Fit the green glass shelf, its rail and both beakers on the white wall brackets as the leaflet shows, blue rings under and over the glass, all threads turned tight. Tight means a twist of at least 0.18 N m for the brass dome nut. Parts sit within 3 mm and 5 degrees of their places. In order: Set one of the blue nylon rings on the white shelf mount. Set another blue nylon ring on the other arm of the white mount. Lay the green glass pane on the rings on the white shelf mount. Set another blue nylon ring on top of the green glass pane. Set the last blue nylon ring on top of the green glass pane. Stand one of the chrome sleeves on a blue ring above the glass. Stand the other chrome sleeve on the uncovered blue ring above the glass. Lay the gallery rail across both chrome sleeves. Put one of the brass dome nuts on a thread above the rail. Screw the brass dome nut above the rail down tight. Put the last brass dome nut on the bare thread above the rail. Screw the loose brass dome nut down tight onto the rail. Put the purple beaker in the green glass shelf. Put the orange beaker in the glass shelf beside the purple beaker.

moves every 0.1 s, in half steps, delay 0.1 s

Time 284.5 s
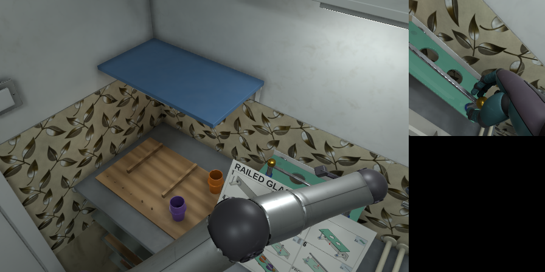C543 R599689384500600501553499585028t516527624i523567625m507572626r490540566l478539559e511616319

R545498467m500494499
R546500471m499491498
R540500493m500492498
R533500515i499494499
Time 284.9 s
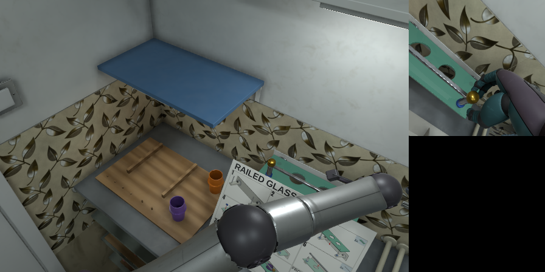C543 R605689380500600501553499585029t515526625i524573626m506567625r490540566l478539559e514620319

R512500534i499493499m500501500
R490498541i500498500
R473498537i500501500m500502501
R465496530m500501500
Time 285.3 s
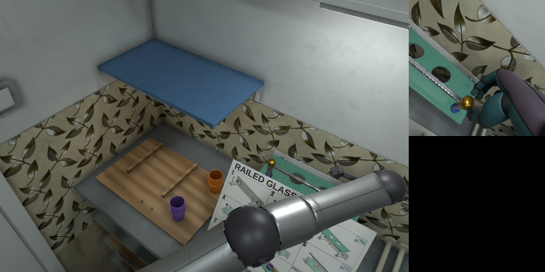C543 R608689384500600500553500585027t513525625i523566625m506567625r490540566l478539559e517625322

R455498527m500501500
R451498521t506505499
R451498501t507508499e468456495
R459498478t505509499e472456484
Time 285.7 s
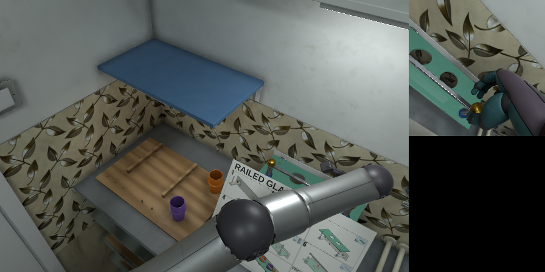C543 R602689388500600500553500585030t514523625i523568625m506568625r490540566l478539559e514621323

R482498460t501502500
R503498459t499499500
R524498466
R538500468
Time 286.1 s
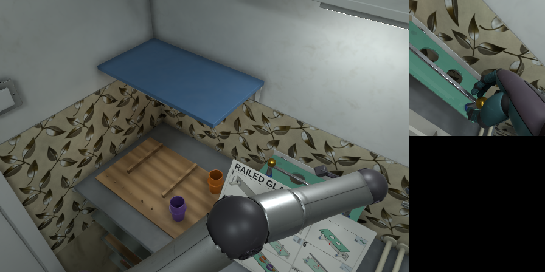C543 R599689384500600501553499585028t516527624i523568625m507571626r490540566l478539559e510616320

R545500467m499495499
R546500471m499492498
R540500493m499492498
R532500517i499493499m500497499
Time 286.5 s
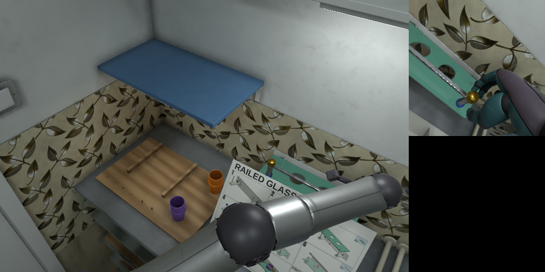C543 R606689380500600501553499585029t516526624i525573626m506567625r490540566l478539559e514620319

R511500535i499493499m500501500
R490498543i500498500
R473498535i500501500
R463496530
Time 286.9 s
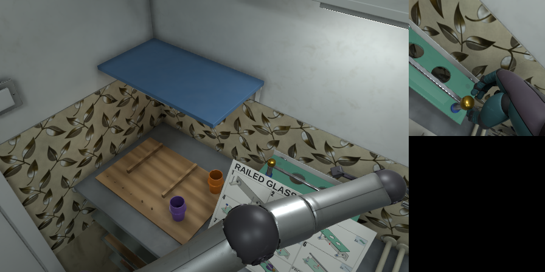C543 R608689384500600500553500585028t513524624i523566625m506567625r490540566l478539559e517625323

R456498525
R449498519t506506500
R451498501t507509500
R459498478t504509499
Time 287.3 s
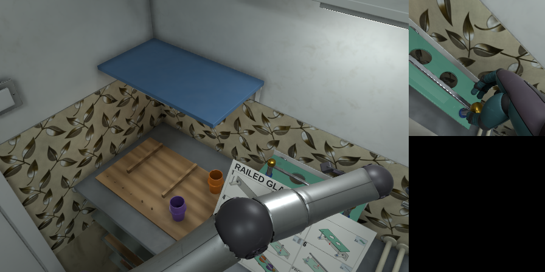C543 R602689387500600500553500585029t515523625i524568625m506567625r490540566l478539559e513621323

R481498462t500502500
R503496461t499499500
R524498466t498497500
R539498467t499498500
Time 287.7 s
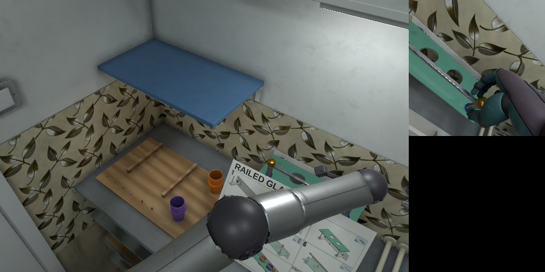C543 R599689384500600500553499585027t516527624i524568625m507571626r490540566l478539559e510616320

R545500467
R545500467m499492499
R532500475m499492498
Ri499493499m500497499
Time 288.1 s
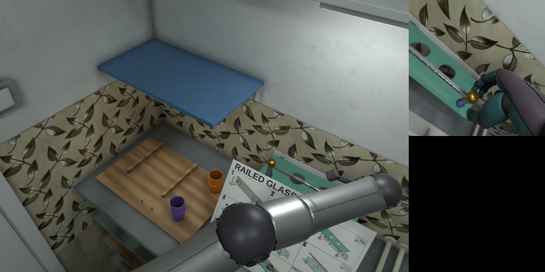C543 R605689380500600501553499585030t515526624i525574626m506567625r490540566l478539559e514620319

R508500490i499492499m500501500
Ri499492499
hold
Ri499493498
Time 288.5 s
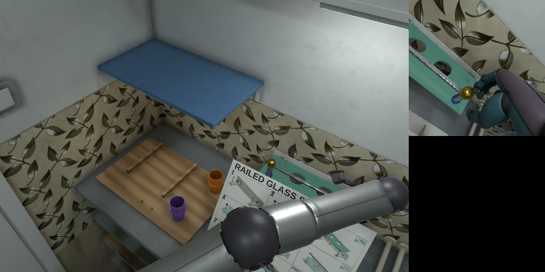C543 R608689378500600500553500585028t515526624i524570626m506567625r490540566l478539559e515622319

R497498501
R505498516
R510498533i500494499
R503498541
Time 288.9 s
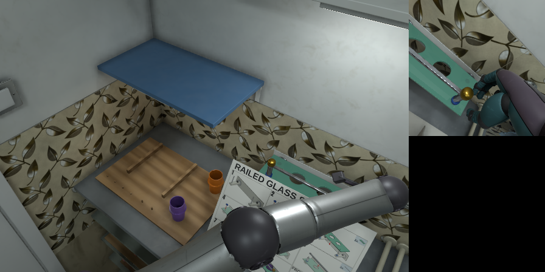C543 R608689379500600500553500585026t515526624i523566625m506567625r490540566l478539559e516622319

R488498542i500500501
R474500533i500504501
R463496528
R456498525i501503500
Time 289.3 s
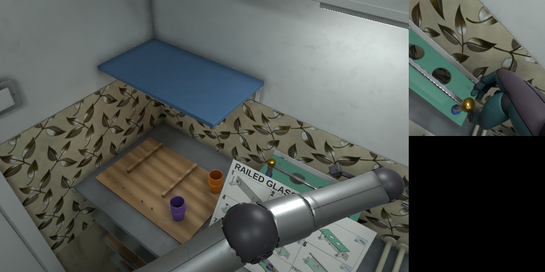C543 R607689385500600500553500585028t511523624i523565625m506567625r490540566l478539559e516625323

R449498521t506505500
R451498502t508508499i500501500
R459498478t506509499
R481498462t501502500
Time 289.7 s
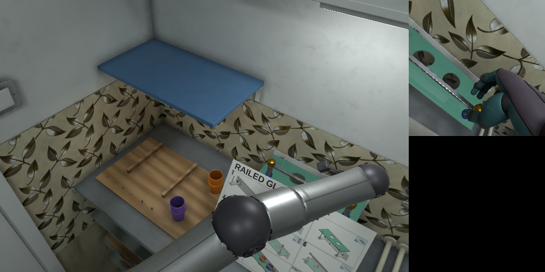C543 R600689388500600500553500585026t516526624i524567625m506567625r490540566l478539559e512619323

R503496459t498499500
R524498466
R539500467
R545500467
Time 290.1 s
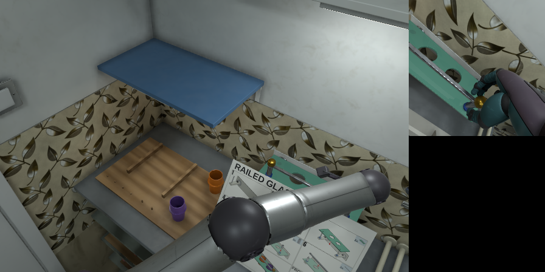C543 R600689383500600500552500585029t515526624i523568625m507573627r490540566l478539559e511616320

R546500471m499492498
R540500493m500493498
R532500517i499493499m500498499
R511500535i499493499m500501500
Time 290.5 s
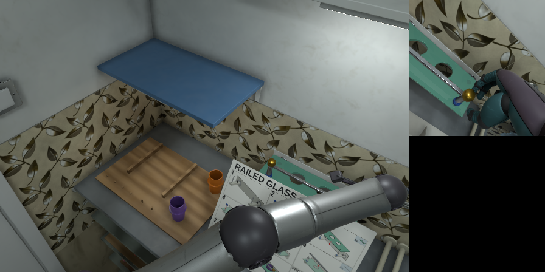C543 R608689380500600500553500585027t515526624i524570626m506566625r490540566l478539559e515622319

R490498543i500498500m500502501
R473498535i500501500
R463496530
R456498525
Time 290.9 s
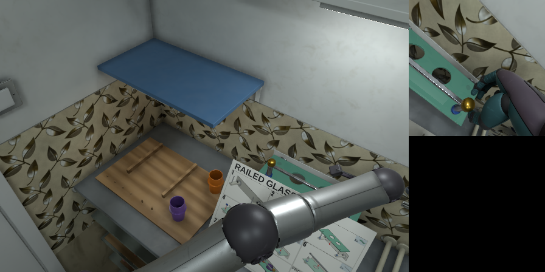C543 R608689385500600500553500585029t511523624i524567625m506568625r490540566l478539559e516625323

R449498521t506504500
R451498502t508508500
R458498480t506509500
R482498460t501503500
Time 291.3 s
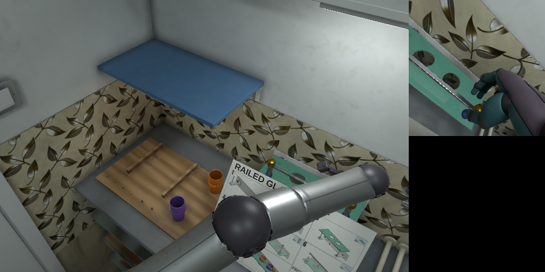C543 R600689388500600500553500585027t516526624i524568625m506568625r490540566l478539559e512619323

R503496459t499499500
R524498466t498498500
R538500468
R545500467m499495498
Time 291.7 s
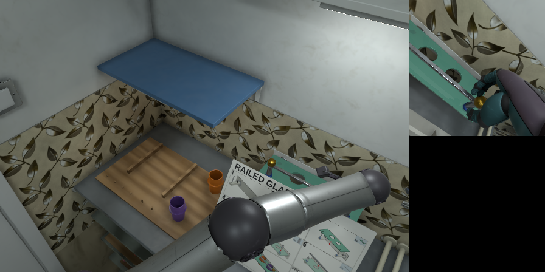C543 R600689383500600500552500585029t516526625i524568625m507573627r490540566l478539559e511616320

R546500471m499492498
R540498493m499492498
R532500517i499494499m500497499
R511500535i499493499m500501500
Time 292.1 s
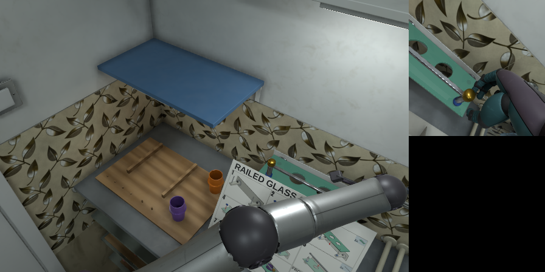C543 R608689380500600500553500585027t515526625i524570626m506566625r490540566l478539559e515622319

R490500541i500498500
R473498535i500501500
R465496528
R456496525i500501500
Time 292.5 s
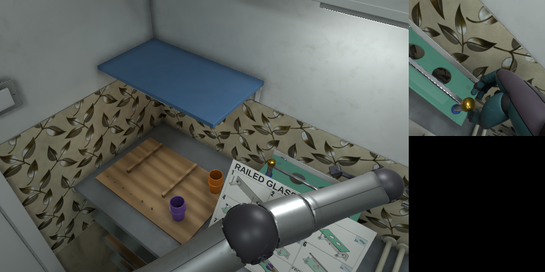C543 R607689385500600500553500585030t511523625i524567625m506567625r490540566l478539559e516625323

R453498520500498500500t506505499
R474498502500486500500t508508499
R501498479500472500500t506509498
R517502468500460500500t501503500
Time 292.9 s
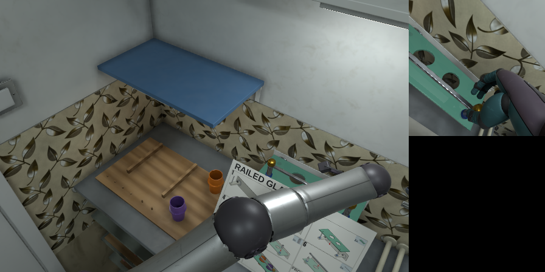C543 R602689387500600500550500587026t516526624i524568625m506568625r490540566l478539559e513620323

R513502475502456501500t499499500
R507502485502466501500t496499500
Rt496500500
Rt497500500
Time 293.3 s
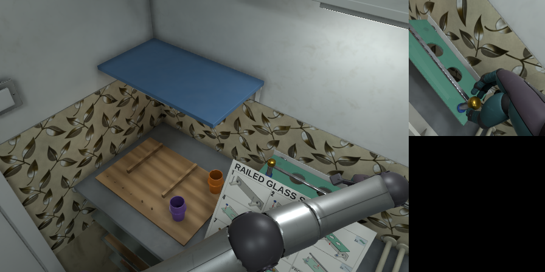C543 R604690384500600500532500595027t516526624i524568625m506568625r490540566l478539559e518627320

hold
hold
Rt501500500
Rt501504500i500496500m500496500
hold
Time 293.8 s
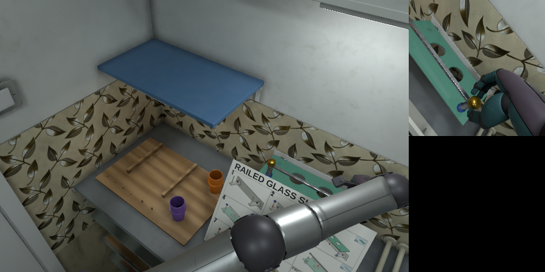C543 R604690384500600500529500596027t514526624i524568625m506567625r490540566l478539559e519629320

Rt501501500i500496500m500496500
Rt500499500i500496500m500496500
Ri500495500m500496500
Ri500497500m500501500
Rt501514497i499496498m500496498r500501499l501500499
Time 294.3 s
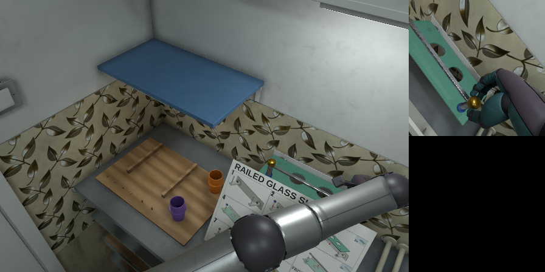C543 R604690384500600500530500596021t515525624i524562626m506562625r490540566l478539559e519629320

Rt503527491i498490496m500490495r500500497l501500498
Rt503528491i498489496m500488495l501500497
Rt502523492m499489495r500500497
Rt502525491i498487496m499488495r500500497l501500497
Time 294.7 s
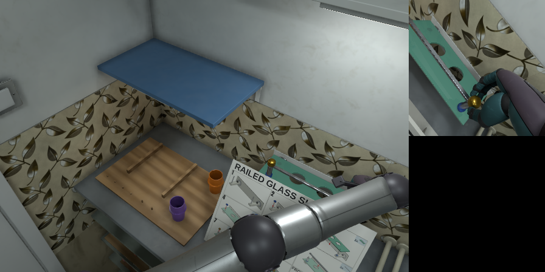C543 R604690383500600500530500596018t515529624i524562625m506562625r490540563l479539557e519629320

Rt502523492i498488496r500500497
Rm500489496r500500497l500500498
Rr500501497l500500498
hold
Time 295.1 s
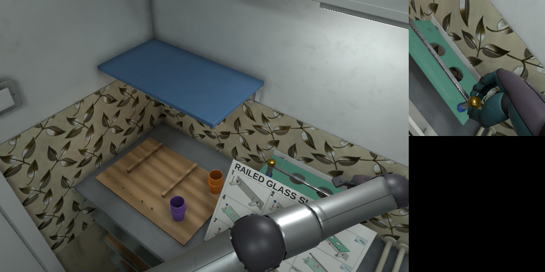C543 R604690384500600500530500596017t515529624i524562625m506561625r490540560l479539554e519629320

R496498499500502500500
R496498499500514500500r499501498l500501499
R494498498500526500500
R494498498500538500500
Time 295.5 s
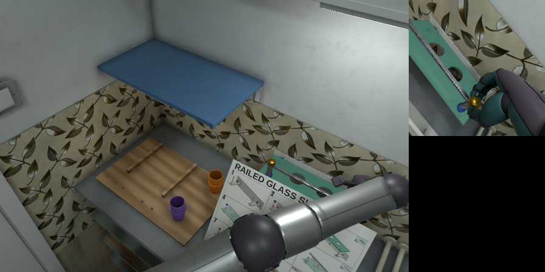C543 R604690384500600500533500594017t515529624i524562625m506561625r490541557l479540552e519628320

R494498498501544498500r500501499l500501499
R495498496501546498500
R495498496500548500500t505526490i498487495m499487493r500502499l500501499
R497498497500548500500t507529488i497486494m499484492
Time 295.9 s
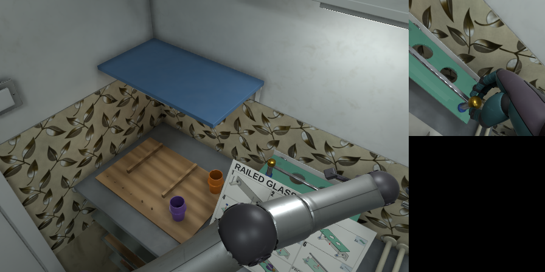C543 R604690384500600501553499585017t512530624i524561625m506562625r490542556l478541551e515621320

R496498499498548499500t508532486i497484494m499482491l500501500
R496498499498548499500
R496498499498548499500t509531487
R498498499500546500500
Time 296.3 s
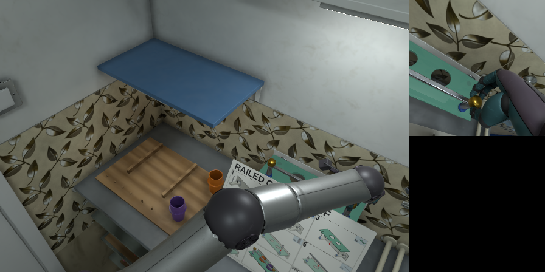C543 R604690383500600500572500569015t511531623i525561625m504562625r490543556l478542551e509616325

R498498499500546500500
R496498499500548500500
R496498499500548500500
R496498499498548499500
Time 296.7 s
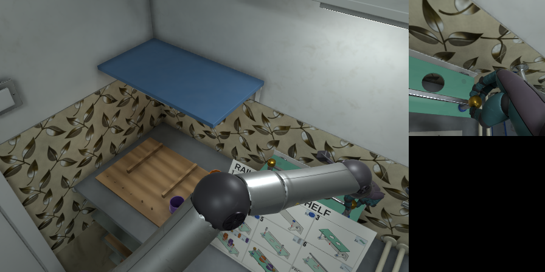C543 R604690384500600500587500549015t512531623i525561625m504562625r490543556l478542551e504614331

R496498499498548499500t510531487i496483493
R496498499498548499500
R496498499500548500500
R496498499500548500500
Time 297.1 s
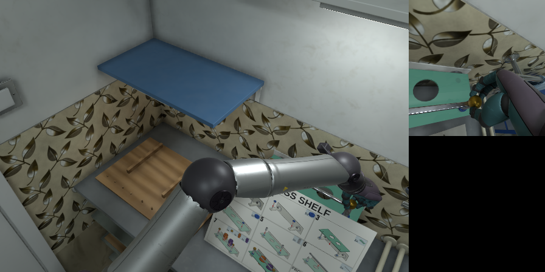C543 R604690384500600500596500526015t511531623i525561625m504562625r490543556l478542551e499614340

R496496499500546500500
R496496499498534499500t512531487
hold
Ri495482493
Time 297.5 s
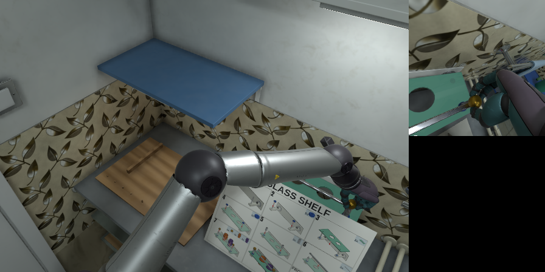C543 R604690384500600500600500505014t511532623i525561625m503562625r490543556l478542551e496616348

R498496499500504500500
hold
hold
Rt511524491i498485494m502486494
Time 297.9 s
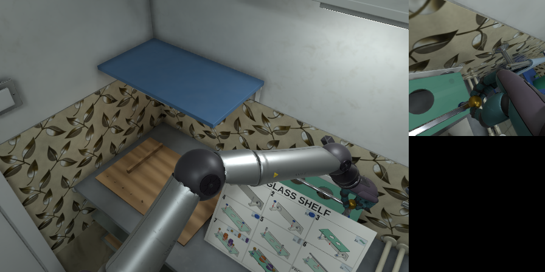C543 R604690384501600500600499503015t511531623i523562625m504562625r490543556l478542551e495617349

Rt504508498i499495498m501496498
Rt500499500i500501500m500501500
Rt500497500i499503500m499503500
Rt500495500i499505500m499504500
Rt503494501i500505500m501506500r500498504l501498502
Rt503496501i500504500m502505500r500499503l500499503
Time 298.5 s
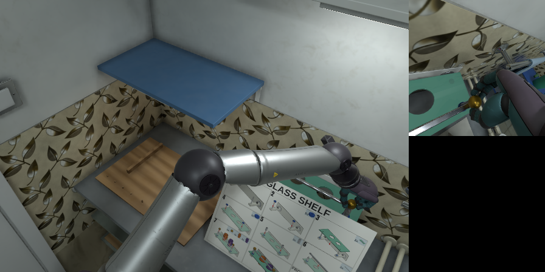C543 R604690384500600500600500503023t511528623i523566626m503566625r490543556l478542551e495617349

Rt503499501i500502500m503502500r500498507l501498505
Rt502500500r500500504l500499503
Ri500499500m501499500r500500504l501498503
Rr500500502l501499503
